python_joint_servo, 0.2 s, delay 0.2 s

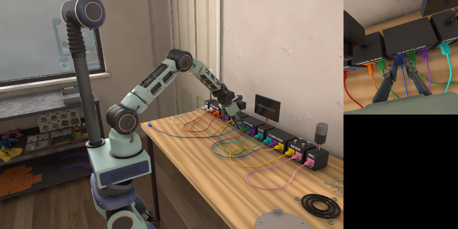R joints -8 52 7 80 -35 21 41, 744 130 51, 51 -1 -86, -1 -100 0, 24. Torso joints 387. Base. Camera -169 -969 685, 37 85 -36, 91 -42 -6
arm.servo_j([-0.148, 0.900, 0.125, 1.403, -0.603, 0.373, 0.722])
arm.gripper.move(0.024)
torso.move(0.387)
base.move(0.000, 0.000, 0.000)

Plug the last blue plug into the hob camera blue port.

arm.servo_j([-0.157, 0.879, 0.121, 1.425, -0.603, 0.376, 0.728])
arm.gripper.move(0.029)
